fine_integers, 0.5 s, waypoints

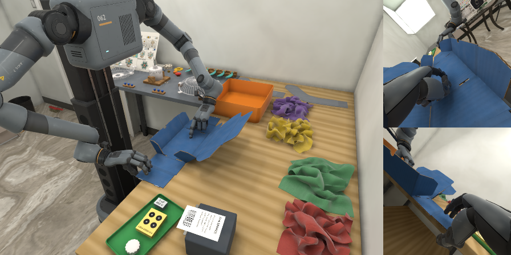R 322 -216 11, 58 20 -79, 74 27 62, 52, tips 17 12 124, 27 81 125, 6 81 125, -16 82 121. L 395 122 1, 0 -16 -99, -4 99 -16, 0, tips 35 -77 95, 30 -110 121, 6 -40 65, -13 -38 59. Base. Camera 828 -689 639, -42 72 -55, 88 48 -4
32202,-21597,1090,15239,21770,7430,5207,1688,1234,12392,2661,8059,12499,560,8123,12478,-1569,8157,12092,39520,12159,87,573,-31305,2532,0,3530,-7725,9479,2952,-10993,12060,560,-4018,6456,-1302,-3753,5925,0,0,0

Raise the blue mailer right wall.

34605,-21082,4535,15224,21950,7363,5231,1693,1253,12394,2689,8052,12502,560,8119,12482,-1594,8137,12091,39446,12640,-867,572,-31318,1923,0,3526,-7736,9464,2758,-9438,12498,560,-4044,6541,-1286,-3730,6016,0,0,3
